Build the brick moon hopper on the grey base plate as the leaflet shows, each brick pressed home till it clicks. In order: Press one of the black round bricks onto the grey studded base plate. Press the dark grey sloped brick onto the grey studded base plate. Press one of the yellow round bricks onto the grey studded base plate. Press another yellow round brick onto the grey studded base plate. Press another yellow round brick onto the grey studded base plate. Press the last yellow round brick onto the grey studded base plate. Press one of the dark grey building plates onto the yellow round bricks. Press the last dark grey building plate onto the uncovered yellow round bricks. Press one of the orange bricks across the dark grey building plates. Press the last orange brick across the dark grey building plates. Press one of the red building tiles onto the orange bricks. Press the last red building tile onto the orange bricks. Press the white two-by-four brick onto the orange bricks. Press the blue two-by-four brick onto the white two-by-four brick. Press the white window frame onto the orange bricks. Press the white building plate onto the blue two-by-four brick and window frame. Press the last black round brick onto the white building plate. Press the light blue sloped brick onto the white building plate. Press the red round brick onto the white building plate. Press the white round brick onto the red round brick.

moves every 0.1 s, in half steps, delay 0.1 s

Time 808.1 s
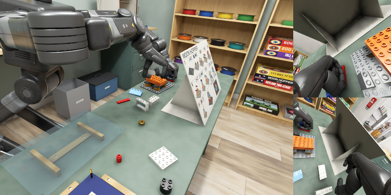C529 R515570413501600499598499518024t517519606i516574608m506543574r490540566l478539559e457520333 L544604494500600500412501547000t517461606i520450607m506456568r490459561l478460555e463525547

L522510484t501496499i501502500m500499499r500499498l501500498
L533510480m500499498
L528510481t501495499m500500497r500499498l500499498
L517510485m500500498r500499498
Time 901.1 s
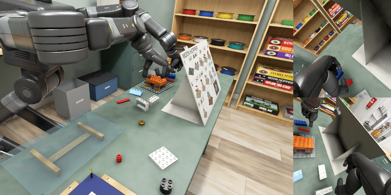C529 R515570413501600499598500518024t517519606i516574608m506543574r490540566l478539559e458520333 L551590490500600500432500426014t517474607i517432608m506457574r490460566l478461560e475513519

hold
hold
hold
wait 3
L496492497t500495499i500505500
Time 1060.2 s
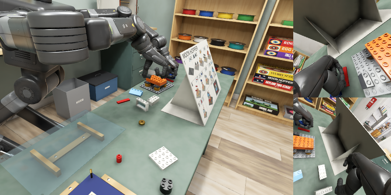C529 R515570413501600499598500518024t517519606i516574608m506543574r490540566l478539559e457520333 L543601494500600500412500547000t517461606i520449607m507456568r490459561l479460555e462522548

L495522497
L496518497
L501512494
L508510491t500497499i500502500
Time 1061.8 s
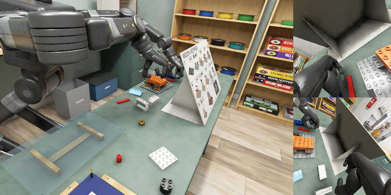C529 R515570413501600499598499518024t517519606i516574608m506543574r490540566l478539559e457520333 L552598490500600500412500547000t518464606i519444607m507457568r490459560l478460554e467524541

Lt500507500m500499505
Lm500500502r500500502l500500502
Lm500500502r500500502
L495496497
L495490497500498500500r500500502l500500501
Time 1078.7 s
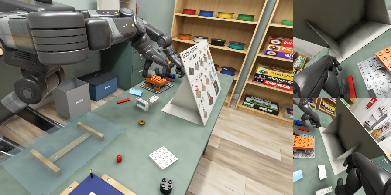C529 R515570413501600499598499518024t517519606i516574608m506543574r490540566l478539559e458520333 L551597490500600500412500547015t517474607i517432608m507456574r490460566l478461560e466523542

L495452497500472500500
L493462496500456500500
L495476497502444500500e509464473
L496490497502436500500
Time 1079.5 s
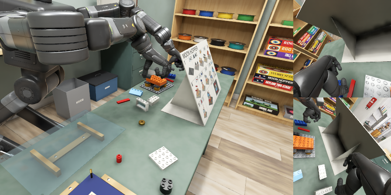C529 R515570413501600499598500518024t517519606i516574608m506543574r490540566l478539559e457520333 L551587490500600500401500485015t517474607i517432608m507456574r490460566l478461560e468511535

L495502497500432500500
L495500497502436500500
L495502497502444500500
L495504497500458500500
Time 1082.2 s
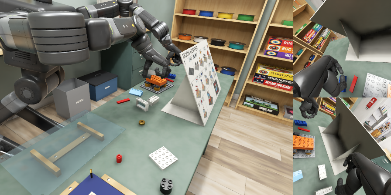C529 R515570413501600499598500518024t517519606i516574608m506543574r490540566l478539559e458520333 L547581492500600500401500488000t517464607i519447608m507456574r490460566l478461560e465507539

L483502505500566500500t500496500
L485504505500560498500t500495499
L487514504498548498500t500499499i500501499
L490528500500532500500t500498498i500503498m500500498r500500498l501500498
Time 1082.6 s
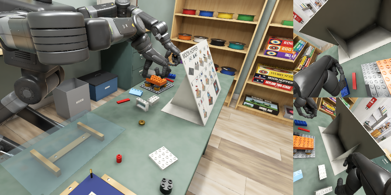C529 R515570413501600499598500518024t517519606i516574608m506543574r490540566l478539559e458520333 L544581493500600500405500533000t517461607i519449608m507456574r490460566l478461560e460512548

L492548498500518500500m500500497r500500497l501500497e511532496
L495558497m500500497e514536493
L495550497500502500500m500500497r500499498l500499498e512530492
L495532497m500500497r499499498e509526494
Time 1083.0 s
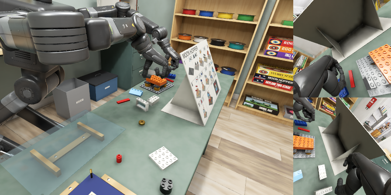C529 R515570413501600499598499518024t517519606i516574608m506543574r490540566l478539559e457520333 L543589494500600500412501547000t517461606i519449608m507456571r491460563l479461557e460517549

L495514497l500499499
Ll500500499
Lr500500499
hold
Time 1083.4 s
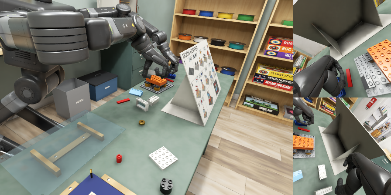C529 R515570413501600499598500518024t517519606i516574608m506543574r490540566l478539559e457520333 L543593494500600499412500547000t517461606i519449608m507456568r490459561l478460555e461518548

hold
Li500502499
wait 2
L496514497i500501499
L496528497
L496540497
L496542497
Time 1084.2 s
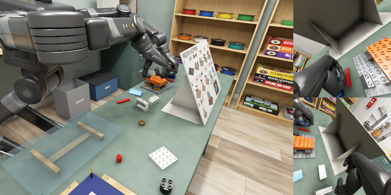C529 R515570413501600499598500518024t517519606i516574608m506543574r490540566l478539559e457520333 L543597494500600500412500547000t517461606i519449608m507456568r490459561l478460555e461520548

L496536499
L494530499
L495522497
L495518495
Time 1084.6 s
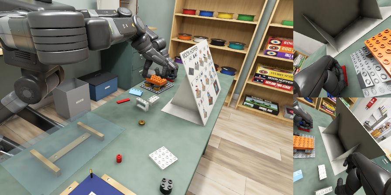C529 R515570413501600499598500518024t517519606i516574608m506543574r490540566l478539559e457520333 L543604494500600499412500547000t517461606i519449608m507456568r490459561l478460555e462523547

L499512496
L503510495t501497498i501503499m500500499r500499499l500499499
L516510493m500500498r500499498l500499498
L529510489m500500497r500499498
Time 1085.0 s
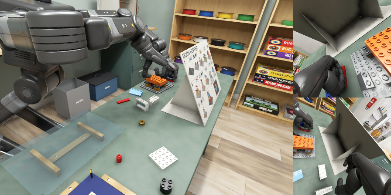C529 R515570413501600499598499518024t517519606i516574608m506543574r490540566l478539559e457520333 L545604494501600499412501547000t517461606i520450606m507456568r490459560l478460555e463525546

L535510489t501496499r500499498l501500498
L533510488e526524462
L522508490
L512500490i500503499m500499499r500500499
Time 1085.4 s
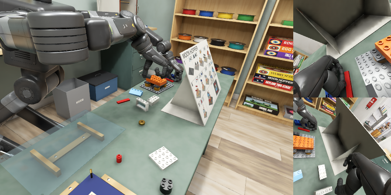C529 R515571413500600499598500518024t517519606i516574608m506543574r490540566l478539559e458520333 L552606492500600499412500547000t518461606i520450607m507456565r490458558l479459552e467527541

L501498496
L496496497t500496498l500499500
L496488497
L496476497
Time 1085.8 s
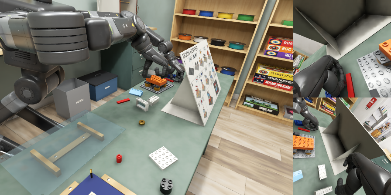C529 R515570413501600499598499518024t517519606i516574608m506543574r490540566l478539559e458520333 L554605492500600499412500547000t517461606i520450607m507455564r490458557l479459552e468528539

L495462497t500500499i499498499m500501502r500500502l501500501
L495458497t500507501i498489500m499501506l500500503
L495470495t500511501i498484501m499502508r500500505l500501504
Lt500511501i498486501m500502505r500501503
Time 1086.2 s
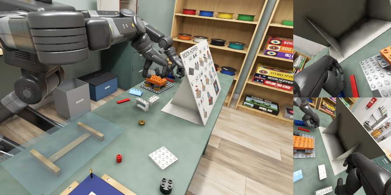C529 R515570413501600499598499518024t517519606i516574608m506543574r490540566l478539559e458520333 L554598491500600499412501547000t517464606i519443607m506456569r490458559l479459554e467525540

Lt500507500m500501503r500501503l500501502
Lm500499502r500500502l500500502
Lm500499502r500500502l500500502
L494496499r500500502
L494490499
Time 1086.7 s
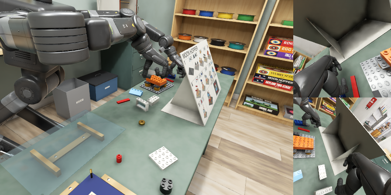C529 R515570413501600499598500518024t517519606i516574608m506543574r490540566l478539559e458520333 L554598491500600499412500547013t517473606i517433608m506457574r490459564l478460558e467524540

L496474497502494500500r500501501l500501501
L496456497500486500500r500501501
L495450495500472500500e502464490
L493462496502456500500l501501501e503458482
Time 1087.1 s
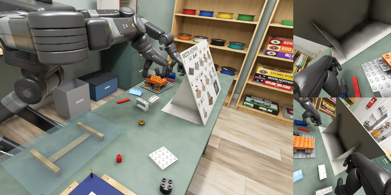C529 R515570413501600499598500518024t517519606i516574608m506543574r490540566l478539559e458520333 L554593491500600500410500543014t517473606i517432608m506457574r490460565l478460559e467521541

L495476497502444500500e507464475
L495490497500436500500e513490474
L495498497500434500500e518502469
L495500497500432500500
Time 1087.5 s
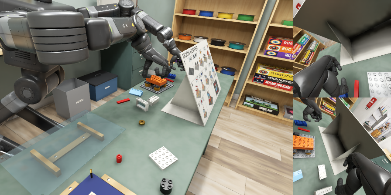C529 R515570413501600499598499518024t517519606i516574608m506543574r490540566l478539559e457520333 L553587492500600500400500509014t517473606i517432608m506457574r490460566l479461560e467512537

L495500497500432500500
L495502497500432500500
L495502497500434500500
L496500497502436500500e526512440
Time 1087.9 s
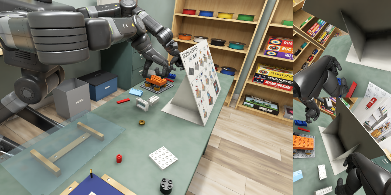C529 R515570413501600499598500518024t517519606i516574608m506543574r490540566l478539559e458520333 L553587492500600500407500463014t517473607i517432608m506457574r490460566l479461560e471512530

L495502497502446500500
L495502497500458500500
L494510499500474500500
L496516497
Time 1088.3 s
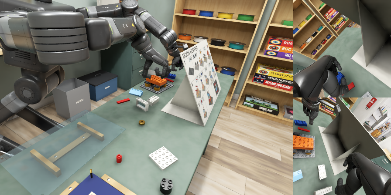C529 R515570413501600499598499518024t517519606i516574608m506543574r490540566l478539559e458520333 L553587491500600500428500430014t517473607i517432608m506457574r490460566l479461560e474512521

L498520500
L498516498500500500500
L496510497
L496504497
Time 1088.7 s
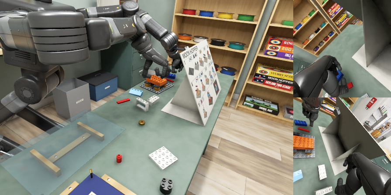C529 R515570413501600499598500518024t517519606i516574608m506543574r490540566l478539559e458520333 L553591492500600500432500427014t517473607i517432608m506457574r490460566l479461560e475515519

hold
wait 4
L496494499t500495500i501505500
L496484499500502500500
L494464499500510500500i500505500e495482507
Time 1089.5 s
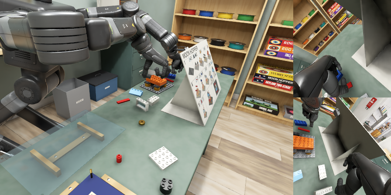C529 R515570413501600499598500518024t517519606i516574608m506543574r490540566l478539559e458520333 L553591492500600500432500427012t517472607i517433608m506457574r490460566l479461560e475515519

L490450498500520500500i500505500e488472520
L488454500500536500500t500499500i500505500
L484470501500550500500t500498500i501505500
L481484502500562500500t500497500i501505500
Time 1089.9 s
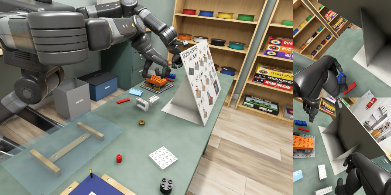C529 R515570413501600499598500518024t517519606i516574608m506543574r490540566l478539559e458520333 L552583491500600500423500437005t517468607i518440608m506457574r490460566l479461560e473509523

L479494502500566500500t500497500i501505500
L479500502500568500500t500497500i500505500e472514562
L479500502500568500500t500497500i500505500e473514554
L479500502500568500500t500497499i500503499e474518550
